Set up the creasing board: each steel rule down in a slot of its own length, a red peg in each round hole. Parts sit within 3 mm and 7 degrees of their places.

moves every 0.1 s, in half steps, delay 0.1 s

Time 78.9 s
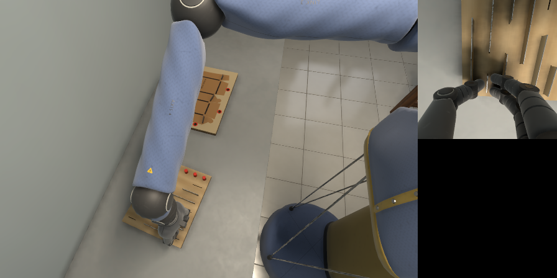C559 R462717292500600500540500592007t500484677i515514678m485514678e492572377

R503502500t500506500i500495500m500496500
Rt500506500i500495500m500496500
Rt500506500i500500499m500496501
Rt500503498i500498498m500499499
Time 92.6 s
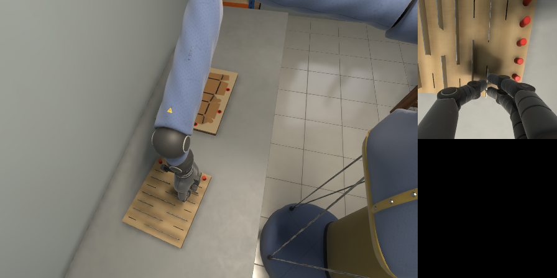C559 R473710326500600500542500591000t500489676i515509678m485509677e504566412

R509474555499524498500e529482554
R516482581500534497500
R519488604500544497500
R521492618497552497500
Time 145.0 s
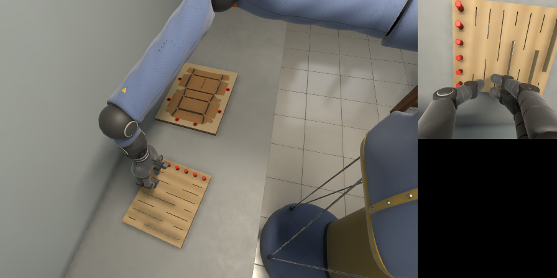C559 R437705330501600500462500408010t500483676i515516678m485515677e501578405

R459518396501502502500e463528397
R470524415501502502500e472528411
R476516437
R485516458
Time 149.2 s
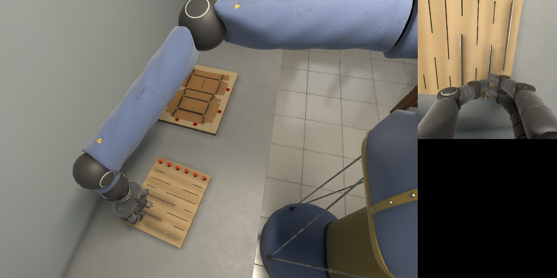C559 R428710310500600500460500408000t500489676i515509678m485509678e494583385

R523478562500498500500
R529484588
R536490608500498500500e536488598
R540494616e544484602
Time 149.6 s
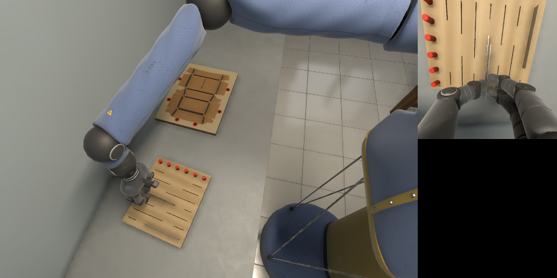C559 R435707329499600500461500408000t500489676i515509678m485509678e501579404

R540496616500498500500e548488598
R537496615e553488594
R540502613502498499500
R540498616
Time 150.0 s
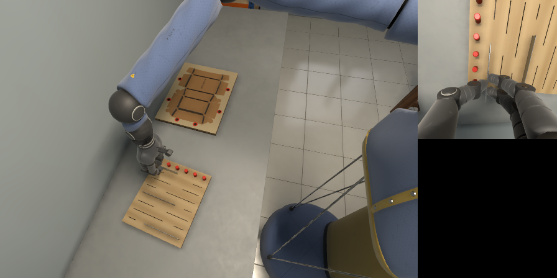C559 R443706355498600500462499407000t500489676i515509678m485509678e512576426

R538498617501498502500
R538496617e563490581
R540496616502498499500e565486574
R538496614502498499500e566494570
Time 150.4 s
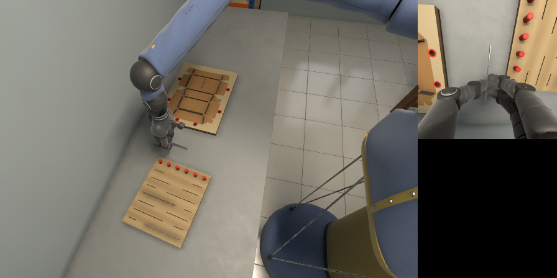C559 R452707382498600501464500407000t500489676i515509678m485509678e527574445

R537496612e568494565
R538498614e570492561
R538498614501498502500e570492559
R540500616
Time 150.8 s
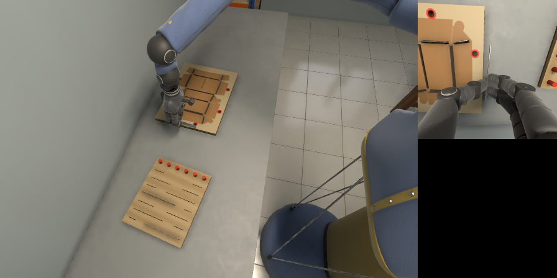C559 R461707408497600501465500406000t500489676i515509678m485509678e544572460

R538500614501498502500
R535500607
R531502596e554498533
R526504577503498500500e541500523
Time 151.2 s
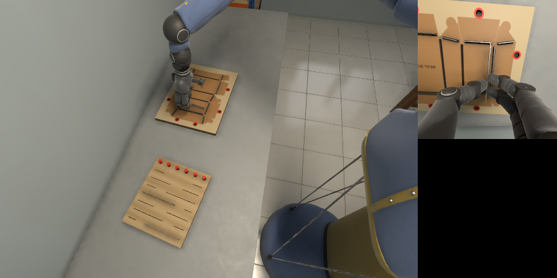C559 R469708432496600501466499406000t500489676i515509678m485509678e559571470

R521506559e529500515
R515506537
R508500522
R505500509
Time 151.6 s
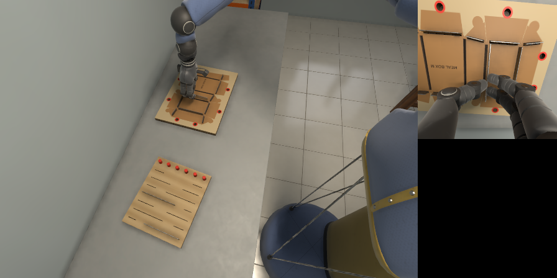C559 R472709443496600502467500406000t500489676i515509678m485509678e564571473

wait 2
R503496497
hold
Ri500493497
hold
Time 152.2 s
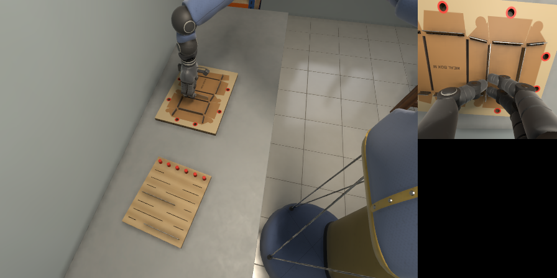C559 R472709443496600502467500406000t500489676i515509677m485509678e565571473

R500496497
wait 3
R502506499498500501500
R500516500498498501500
R500516500
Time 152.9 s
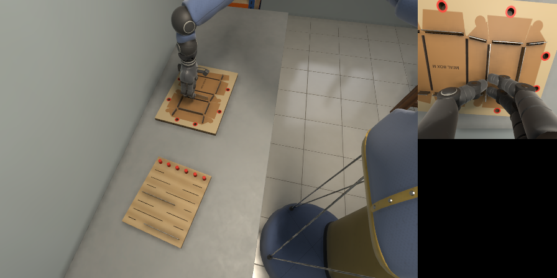C559 R472711443496600501467500406000t500489676i515509677m485509678e564572473

R500510497
R502506496
R502502496
R503498497
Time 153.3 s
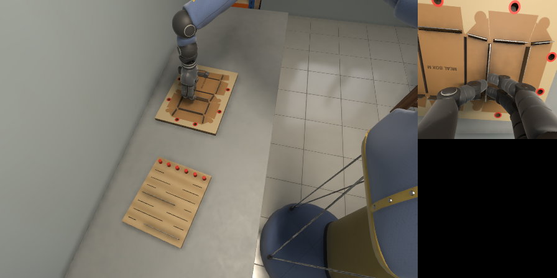C559 R472714443496600501467500405000t500489676i515509677m485509678e564574473

R505498496
R503500497500500497500
R500504497499500496500
R497506497499500496500
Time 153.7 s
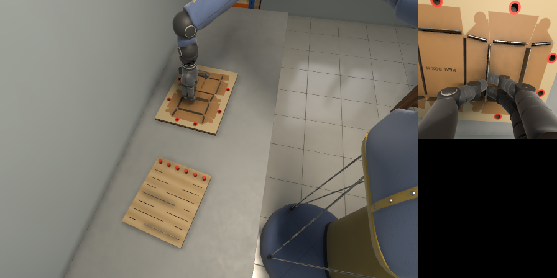C559 R472715443497600501467500405000t500489676i515509677m485509678e563574472

R499506498499500496500
R500502500
hold
hold
